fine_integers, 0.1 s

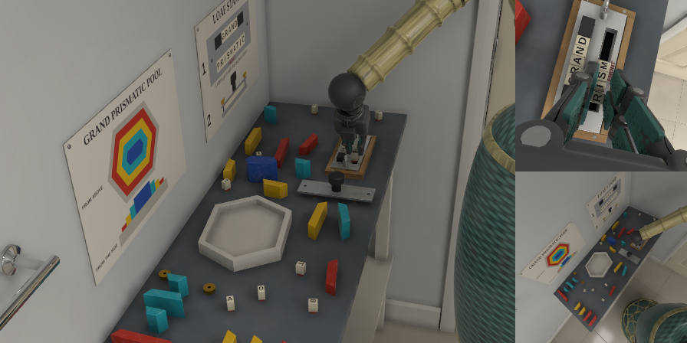R 643 -245 915, 20 -46 -87, -91 -41 0, 17. Base. Camera -259 1017 1791, 60 -60 -52, -73 -68 -5
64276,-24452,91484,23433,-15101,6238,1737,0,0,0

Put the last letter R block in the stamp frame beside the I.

64292,-24487,90955,23439,-15101,6246,1349,-4,0,-3
